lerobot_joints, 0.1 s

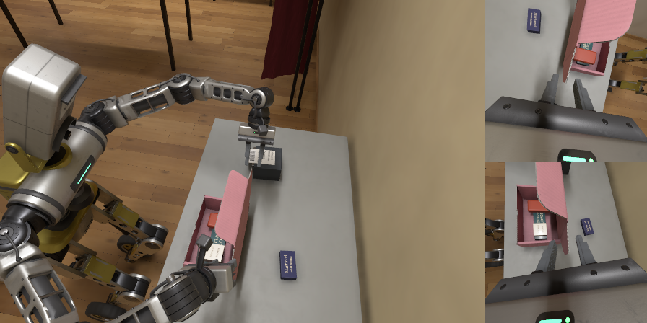R joints 77 39 -42 78 -85 91 -64, 556 -176 260, 24 62 -74, 94 5 34, 37. L joints 105 30 -92 49 -58 92 -67, 580 177 239, 0 -47 -88, -100 1 0, 30. Torso joints 319. Base. Camera 620 -439 977, -8 64 -77, 99 16 3
{"right_j1.pos": 77.3, "right_j2.pos": 39.4, "right_j3.pos": -42.3, "right_j4.pos": 78.1, "right_j5.pos": -85.0, "right_j6.pos": 91.4, "right_j7.pos": -63.7, "right_grip.pos": 33, "left_j1.pos": 104.6, "left_j2.pos": 29.8, "left_j3.pos": -91.9, "left_j4.pos": 49.5, "left_j5.pos": -57.6, "left_j6.pos": 91.8, "left_j7.pos": -67.0, "left_grip.pos": 27, "t1.pos": 319.1, "forward.pos": 0.0, "left.pos": 0.0, "turn_left.pos": 0.0}

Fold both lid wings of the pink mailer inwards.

{"right_j1.pos": 82.7, "right_j2.pos": 35.3, "right_j3.pos": -46.2, "right_j4.pos": 68.0, "right_j5.pos": -86.0, "right_j6.pos": 98.3, "right_j7.pos": -61.9, "right_grip.pos": 27, "left_j1.pos": 104.6, "left_j2.pos": 29.8, "left_j3.pos": -91.9, "left_j4.pos": 49.4, "left_j5.pos": -57.6, "left_j6.pos": 91.9, "left_j7.pos": -67.0, "left_grip.pos": 27, "t1.pos": 319.2, "forward.pos": 0.0, "left.pos": 0.0, "turn_left.pos": 0.0}
